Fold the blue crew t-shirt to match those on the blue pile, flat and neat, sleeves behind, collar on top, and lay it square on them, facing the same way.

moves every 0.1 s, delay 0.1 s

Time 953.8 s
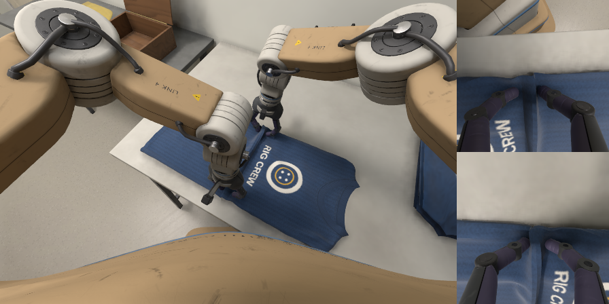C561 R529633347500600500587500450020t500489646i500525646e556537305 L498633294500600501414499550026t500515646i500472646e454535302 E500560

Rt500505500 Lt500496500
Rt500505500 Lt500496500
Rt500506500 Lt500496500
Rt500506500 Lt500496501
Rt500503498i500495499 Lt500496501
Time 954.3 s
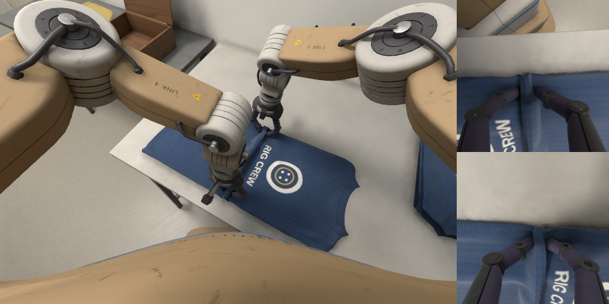C561 R529633347500600500587500450014t500495647i500526647e556537305 L498633294500600500414500550020t500509645i500472646e454535302 E500560

Rt500510494i500482495 Lt500496500
Rt500518489i500469488 Lt500495500
Rt500523485i500464482 Lt500495500
Rt500523485i500466482 Lt500499499i500503499
Lt500492495i500516496
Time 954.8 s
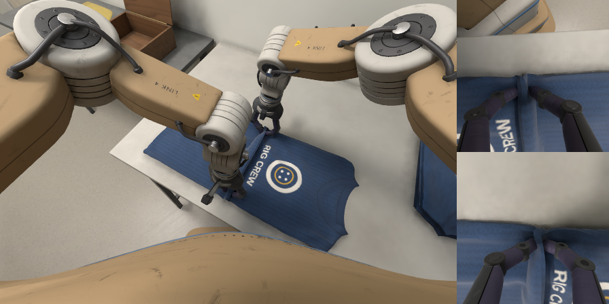C561 R529633346500600500587500450003t500500644i500519645e555537304 L498633294500600500414500550014t500502646i500471646e454535302 E500560

Lt500484490i500530490
Lt500478486i500537483
Lt500480487
Lt500480487i500534484
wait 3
Rt500525482i500462478 Lt500477484i500538480
Rt500526481i500461477 Lt500476483i500539478
Li500540478
hold
hold
R500496498 L499497499
R500491498 L499492499
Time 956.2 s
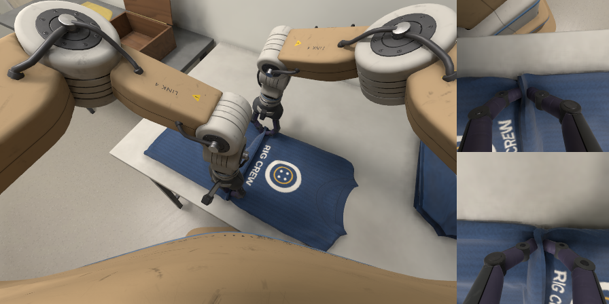C561 R529633346500600500587500450002t500500644i500519645e555537304 L498633294500600500414500550003t500498643i500479645e454535302 E500560

R500488499 L499489499
R500487498 L499487498
R501486498 L500486499
R501484499 L500485499
R500483498 L499484499
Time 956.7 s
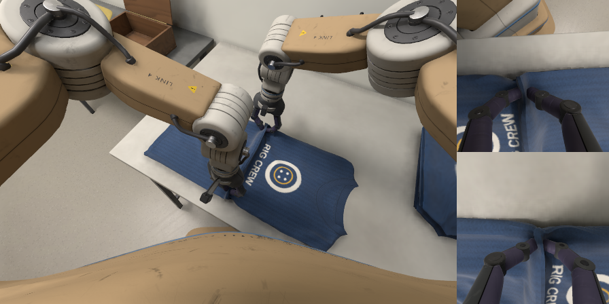C561 R529628346500600501587500450002t500500644i500519645e557533305 L498628293500600500414500550003t500498643i500479645e453532302 E500560

R500480498501500501500 L499481499
R500478498502500501500 L500478499
R501476498502500501500 L500477499
R501476498503500501500 L500476498e497481499
R500475498503500501500 L499475499e498476497
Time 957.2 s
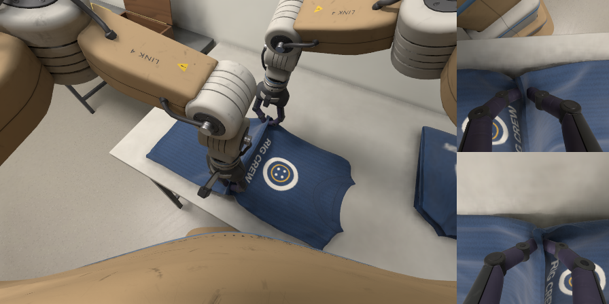C561 R529618346499600503587503450002t500500644i500519645e562526305 L498618294500600500414500550003t500498643i500479645e451525302 E500560

R500474498503500501500 L499474499e497473496
R500475498502500501500 L500475499e497478496
R500475498502500501500 L500475499e497482496
R500476498502500501500 L499476499e495485497
R500477498503500501500 L499477499e495486497
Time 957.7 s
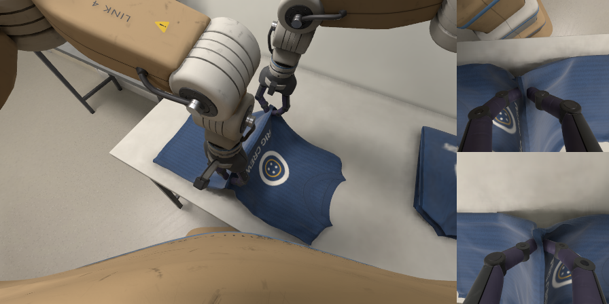C561 R529606346497600508586507450002t500500644i500518645e567517304 L498606294500600501414500550003t500498643i500479645e450513300 E500560

R500477499503500501500 L500478499e495486497
R500478499502500501500 L500479499e497482494
R500479498502500501500 L499480499e497479492
R500481498502500501500 L499481499e497483493
R500482498502500501500 L499482499e497487495
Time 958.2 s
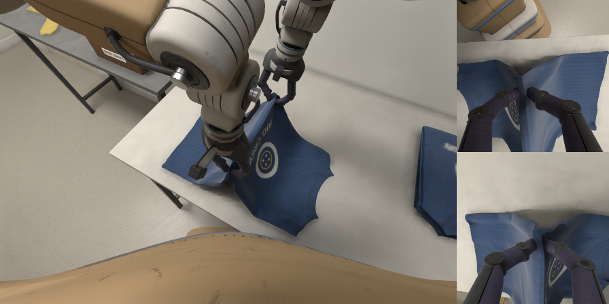C561 R529594346495599513586511451002t500500644i500518645e571510302 L498594294500600500414500550003t500498643i500479645e449504297 E500560

R499484498 L500484499
R499486499501500501500 L499486498
R500491499 L499491498
R500496499501500500500
Ri500461477
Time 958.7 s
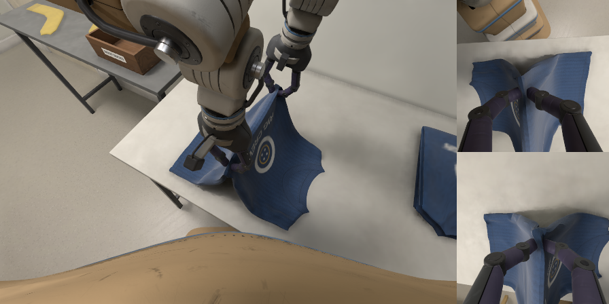C561 R529587347493599515586514451002t500500644i500518645e573506301 L498587293500600500414500550003t500498643i500479645e447499295 E500560

hold
hold
R500498498
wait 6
R499494499501500500500 L499494499
R499489499502499501500 L499489499
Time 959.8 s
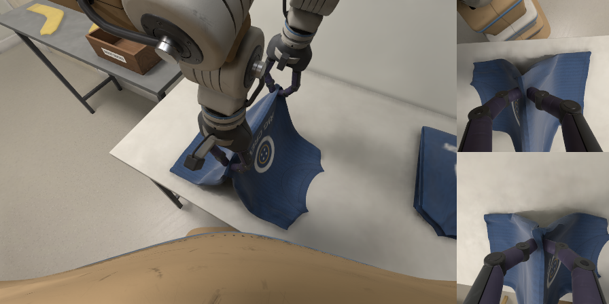C561 R529587347493598516586514451002t500500644i500518645e573506300 L498587293500600500414500550003t500498643i500479645e447499295 E500560

R500486498503499501500 L500486499
R500485498 L500485499500500501500e501488492
R500485498502500500500 L500485499e501485490
R500484499503500501500 L499484499501500501500e500486490
R500483499503500501500 L499483499e500488492
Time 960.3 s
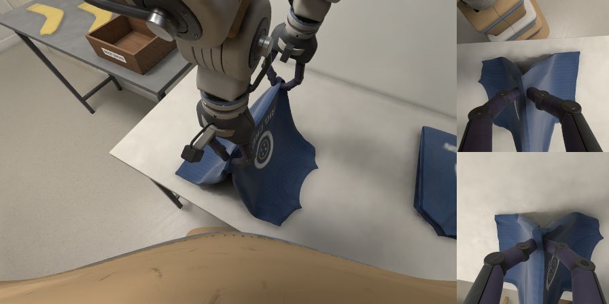C561 R529581347492598519586516453002t500500644i500518645e575502299 L498581294499600500414499550003t500498643i500479645e447493292 E500560

R499483498503499501500 L500483499
R499482499503499501500 L500483499500500501500
R500482499503500501500 L499482499
R500481498503500500500e501489493 L499481499501500501500
R500481498504499500500e500485491 L500481499501500501500e501487487
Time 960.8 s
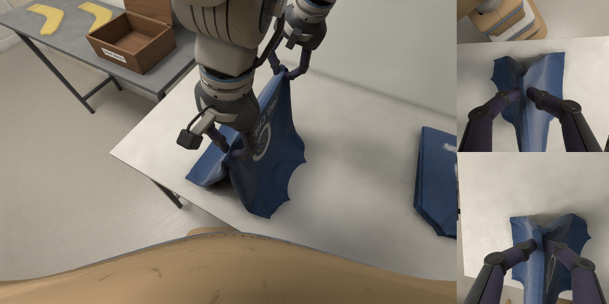C561 R529573347490596525586521454002t500500644i500518645e578498296 L498573294497600501414497550003t500498643i500479645e447488288 E500560

R499480498504499501500e501487491 L500481499e502484484
R499479499504500501500 L499479499500500501500e502485485
R500480499503500501500 L499479499501500501500
R500479499503499501500 L499479500501500501500
R500479498504499501500 L500479499
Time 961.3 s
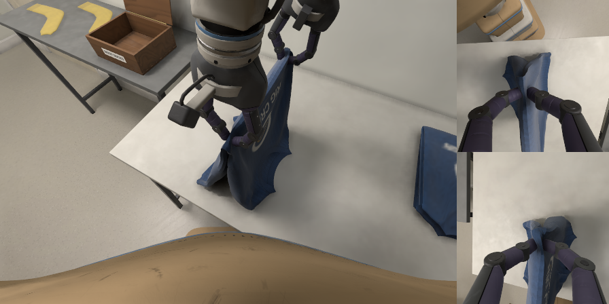C561 R529563347489594531586525456002t500500644i500518645e580491292 L498562294496600503414495550003t500498643i500479645e447480280 E500560

R500477499505499501500 L500478499500500501500
R500477499504500501500 L500478499501500501500
R499477499504500501500 L500478499501500501500
R499477499504499501500 L499477499501500502500
R500477498504499501500 L499478499
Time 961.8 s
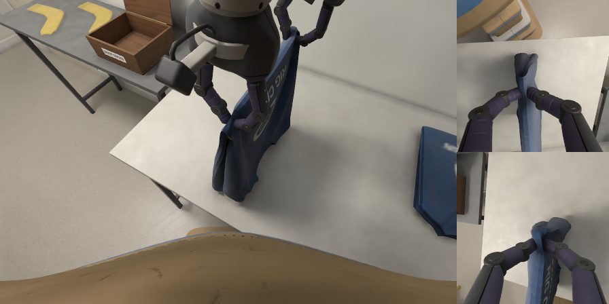C561 R530551347486592538586530459002t500500644i500518644e582486288 L499551294494600504414493550003t500498643i500479645e449475274 E500560

R504481498503501501500 L500481501502502501500
R507485499502504502500 L501485504503504500500
R511490500501506502500e507495493 L502490506504506500500
R515493499501508503500e509494491 L502494508505508500500
R517494499500508503500e511496492 L503495509506510500500
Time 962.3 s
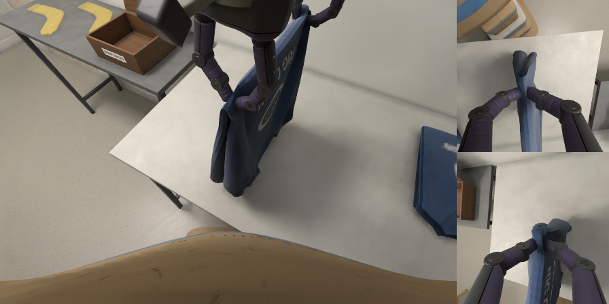C561 R533543348485589543584534457002t500500644i500518644e585483284 L499543297493599508417490554003t500498643i500479645e452472266 E500560

R517494499500508503500 L503495508506510500500
R517494499500509502500 L503495509506509499500
R516495499500509502500 L502495509506509499500
R515495499500508503500e508498494 L502494509506509499500
R516495498500508503500e508496491 L503494509506509499500
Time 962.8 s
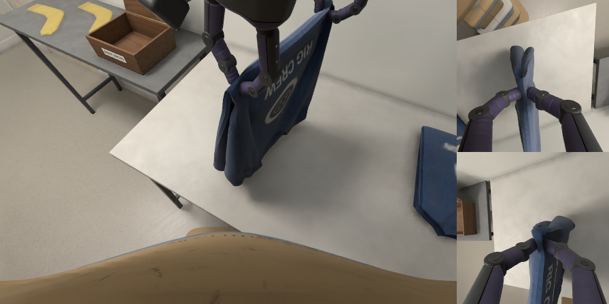C561 R542541348488589545574538445002t500500644i500518644e590482280 L501541302496598519427484566003t500498643i500479645e452471264 E500560

R516494497500508503500e508497493 L504495509506509499500
R515494497500509502500 L504495510506509500500
R514494498500509502500 L503495510506509500500
R514495498499508502500 L503495509506509499500
R514495497499508503500 L503495509506509499500
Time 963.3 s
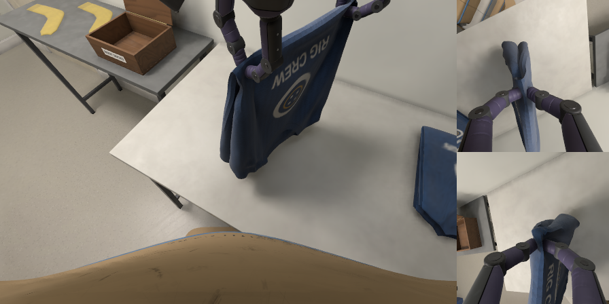C561 R551539348490588546563542434002t500500644i500518644e595480276 L504539308500596529439477576003t500498643i500479645e452470263 E500560

R513495497500508503500 L504495509505508499500
R513495497500507502500 L504495509505508499500
R512495497500507502500 L504495510505508500500
R512495497500508502500 L504496509505508500500t500476483
R512495497500507502500e504497493 L504495509505508499500
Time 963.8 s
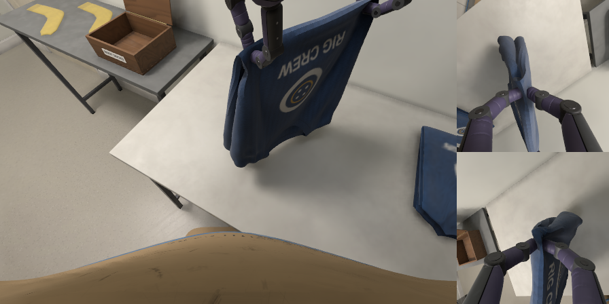C561 R559537347492588547551544426002t500500644i500518644e600481274 L507537314506593537451470582003t500498643i500479645e451470263 E500560

R511495497500507502500e503496492 L503496509505508499500
R510494497500507502500e503497493 L503495509505508499500
R510495497500507502500e503499496 L504496508505507499500
R510495497500506502500e504500497 L504496508505507500500
R509495497500506502500 L504496508504507500500
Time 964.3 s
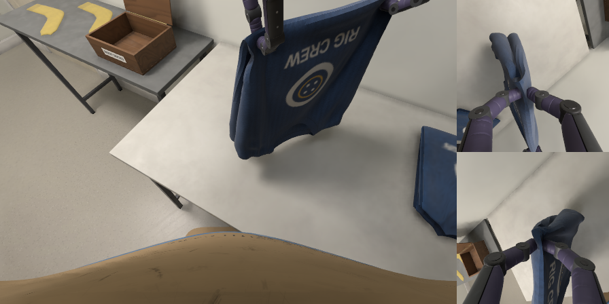C561 R565535346495588548539546420002t500500644i500518644e602479270 L510535320512589544462463585002t500498643i500479645e449470264 E500560

R508496497499506502500 L504496507504506499500
R507496497499506502500 L503496508504506499500
R507496497500506502500 L503496507504506500500
R507496497500505501500 L503496507504506500500
R508496497500505501500 L504496506504506499500
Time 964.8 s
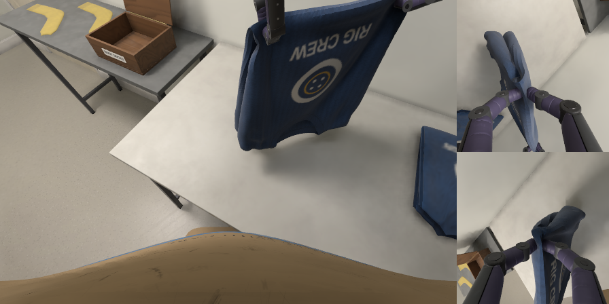C561 R570534345496588547528547416002t500500644i500518644e604480269 L512534325518586548472457586002t500498643i500479645e449470265 E500560

R507495497500505501500 L503496506503505499500
R505496497500504501500 L502497505503504499500
R502497498500503501500
L499498500501501500500
hold
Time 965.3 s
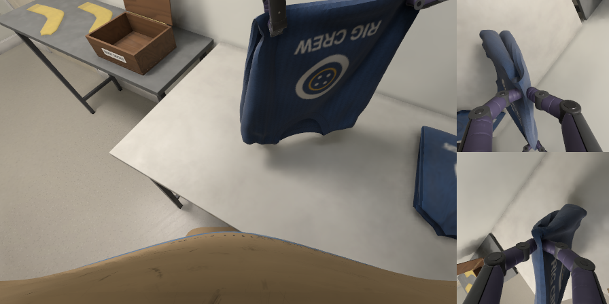C561 R574532344498588548521547414002t500500644i500518644e605480268 L515533328522583551479453586002t500498643i500479645e448471267 E500560

hold
hold
hold
L498499498
R498498499
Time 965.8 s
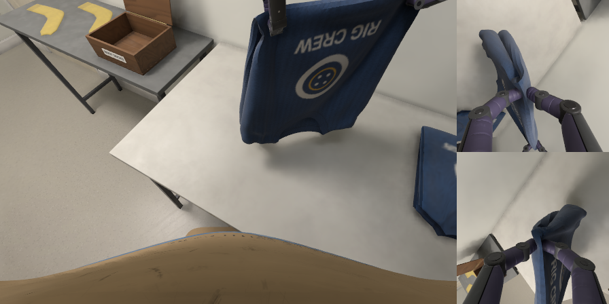C561 R574532345498588547520547414002t500500644i500518644e605480268 L515532328522583551479453586002t500498643i500479645e448471266 E500560

hold
hold
hold
hold
hold
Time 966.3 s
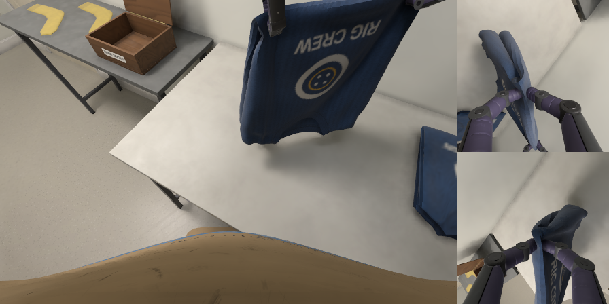C561 R574532345498588547520547414002t500500644i500518644e605480268 L515532328522583551479453586002t500498643i500479645e448471266 E500560

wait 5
B500497494
B499492483
L500498498 B498486471
B497481460
B497477450
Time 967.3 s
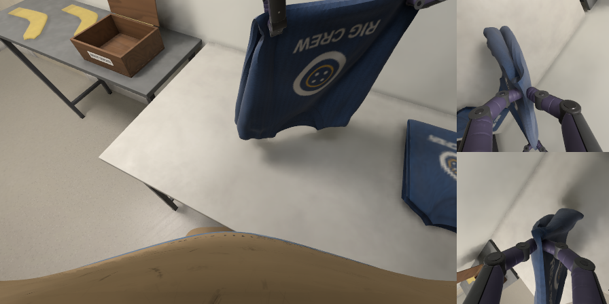C561 R574532345498588547521547414002t500500644i500518644e604480269 L515532328523583551479453586002t500498643i500479645e447471266 E500560

B496473440
L500499499 B495470433
B495467427
B494465422
B494464421
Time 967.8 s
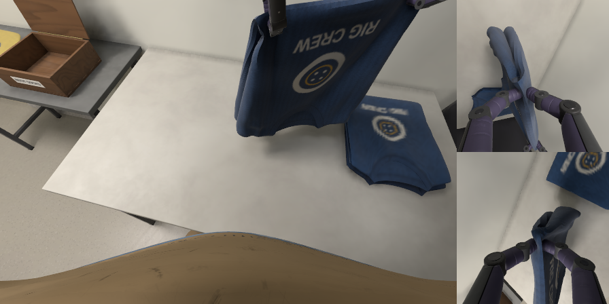C561 R574532344498588548520547414001t500500644i500518644e603480270 L515532328522583551479453586002t500498643i500479645e445471265 E500560

B494463420
B494464421
B494466425
B495468430
B496472437
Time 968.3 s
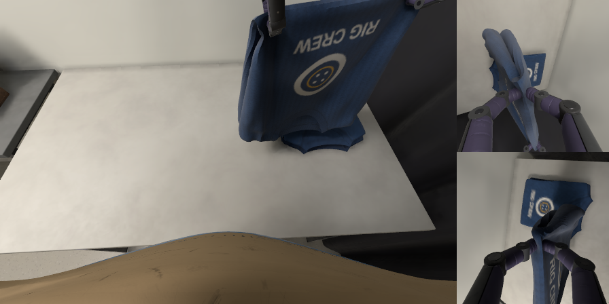C561 R573532344498588548520547414001t500500644i500518644e602480270 L514532328522583551479453586002t500497643i500479645e445471265 E500560

B496475445
B497479454
B498484466
B498489476
B499495488
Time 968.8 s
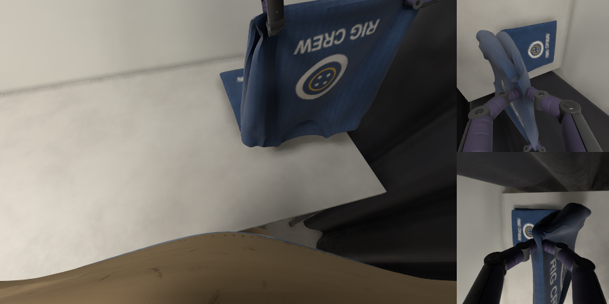C561 R573532345498588548520547414001t500500644i500518645e603480269 L514532328522583551479453586002t500497643i500479645e446471266 E500560

hold
hold
hold
hold
hold
